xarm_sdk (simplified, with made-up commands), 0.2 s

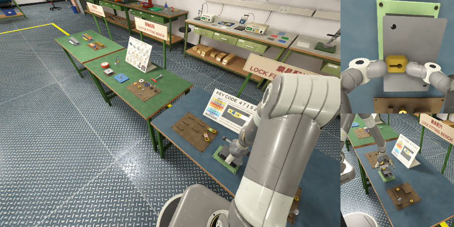R 479 11 91, 4 -1 -100, 97 -22 4, 25, tips 0 -26 158, 30 96 176, 0 22 161, -30 99 175. Base. Camera 6 198 901, 55 33 -77, 51 -86 0
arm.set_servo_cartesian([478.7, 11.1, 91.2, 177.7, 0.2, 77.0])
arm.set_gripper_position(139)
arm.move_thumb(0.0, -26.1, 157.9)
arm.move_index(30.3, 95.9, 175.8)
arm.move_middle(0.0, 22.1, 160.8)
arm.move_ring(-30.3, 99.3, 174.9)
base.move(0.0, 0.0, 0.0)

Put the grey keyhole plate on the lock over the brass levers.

arm.set_servo_cartesian([478.7, 11.0, 89.6, 177.2, -0.2, 77.2])
arm.set_gripper_position(56)
arm.move_thumb(0.0, -8.5, 149.2)
arm.move_index(30.3, 95.6, 175.9)
arm.move_middle(0.0, -5.8, 142.8)
arm.move_ring(-30.3, 99.0, 175.0)
base.move(-0.1, 0.0, 0.0)
